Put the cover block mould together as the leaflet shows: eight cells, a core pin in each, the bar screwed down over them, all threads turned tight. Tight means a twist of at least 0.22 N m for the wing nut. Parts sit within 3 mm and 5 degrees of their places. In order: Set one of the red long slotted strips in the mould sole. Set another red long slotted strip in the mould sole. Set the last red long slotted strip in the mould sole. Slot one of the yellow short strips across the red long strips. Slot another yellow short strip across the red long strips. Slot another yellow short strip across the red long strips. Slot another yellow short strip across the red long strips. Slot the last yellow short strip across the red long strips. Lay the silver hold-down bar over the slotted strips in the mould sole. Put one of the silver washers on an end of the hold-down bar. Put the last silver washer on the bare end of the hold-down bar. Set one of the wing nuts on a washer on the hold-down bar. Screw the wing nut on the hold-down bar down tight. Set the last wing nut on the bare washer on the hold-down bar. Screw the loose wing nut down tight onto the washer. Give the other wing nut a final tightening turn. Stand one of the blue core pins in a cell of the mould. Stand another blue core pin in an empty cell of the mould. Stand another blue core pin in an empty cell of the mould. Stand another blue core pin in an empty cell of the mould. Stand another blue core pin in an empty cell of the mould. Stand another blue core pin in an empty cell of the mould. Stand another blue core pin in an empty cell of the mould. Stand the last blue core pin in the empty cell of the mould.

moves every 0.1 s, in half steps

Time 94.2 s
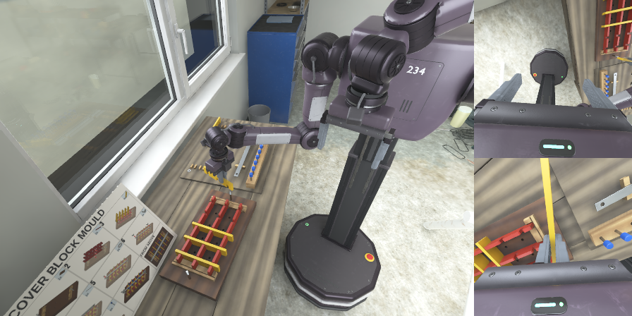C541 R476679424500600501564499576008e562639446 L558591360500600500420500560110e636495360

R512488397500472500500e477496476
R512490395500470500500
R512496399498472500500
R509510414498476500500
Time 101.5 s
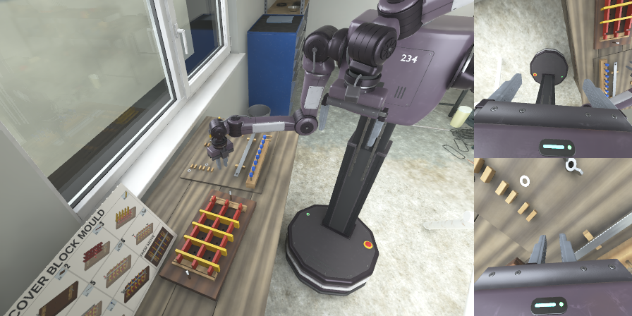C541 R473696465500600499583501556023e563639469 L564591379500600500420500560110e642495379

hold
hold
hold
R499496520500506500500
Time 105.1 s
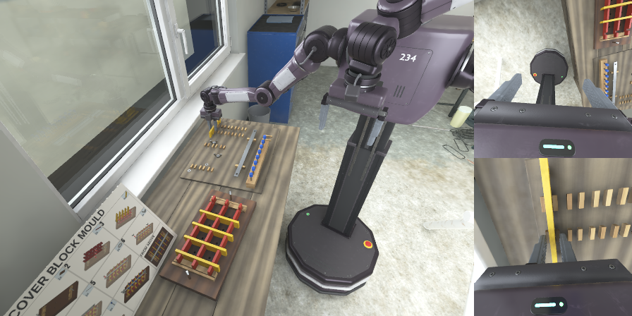C541 R455700548500600501596500470023e528621498 L563591379500600500420500560110e642495379

hold
hold
hold
hold
R502496500
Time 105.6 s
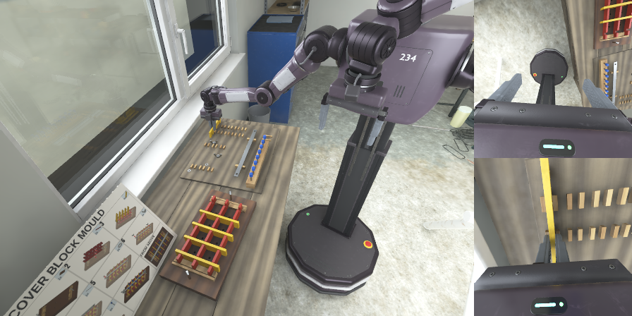C541 R455700548500600501596500470008e528621498 L563591379500600500420500560110e642495379

R502484500
R505470497500498500500
R508458477500492500500
R514452452500486500500
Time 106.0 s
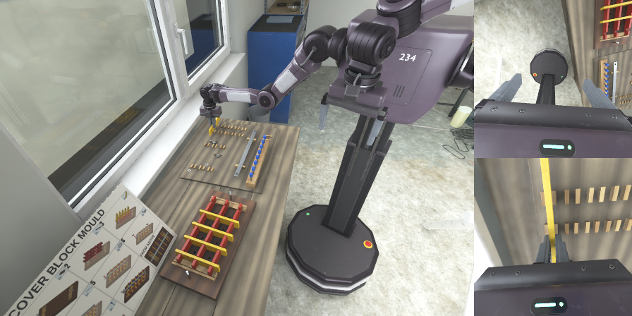C541 R456693544499600501597501474008e530624496 L563591379500600500420500560110e642495379

R518460424500478500500
R523476404498472500500
R525486395498470498500
R523490394500468498500
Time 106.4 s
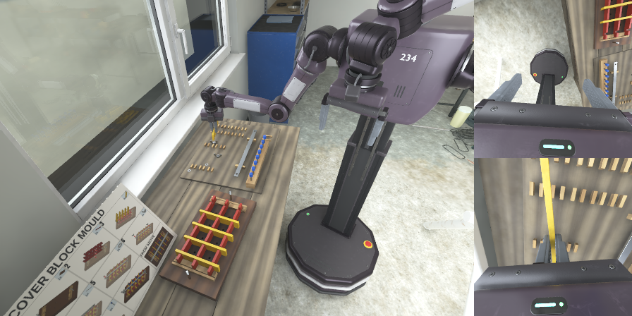C541 R460688523500600501600500495008e541632485 L564591379500600500420500560110e642495379

R522492396500468500500
R524492397498470500500
R525490395498470500500
R523490394498468500500
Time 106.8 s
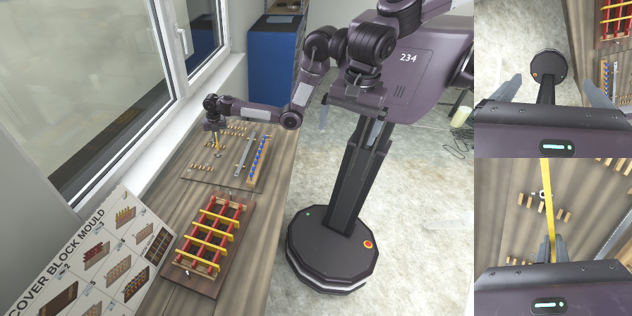C541 R465686500500600501598500519008e551637476 L563591379500600500420500560110e642495379

R522490396500468500500
R522490396500470500500e529506472
R524492397498470500500
R524492398498468500500
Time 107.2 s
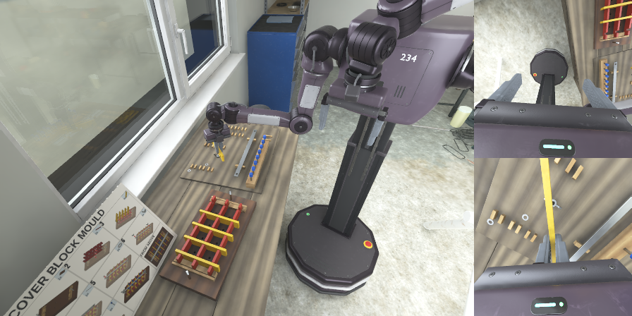C541 R470685477500600501591500542008e559639470 L563591379500600500420500560110e642495379

R524490397500468500500
R524490397500470500500
R524490397498470500500
R522490396498470498500
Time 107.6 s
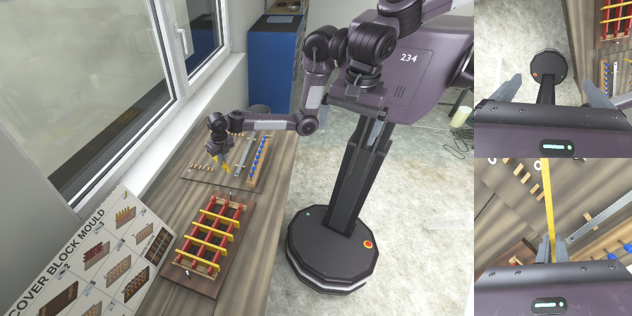C541 R475683454500600500578500562008e564639467 L563591379500600500420500560110e642495379

R522490396500470500500
R522490398500468500500
R524490398498468500500
R524490397498470500500
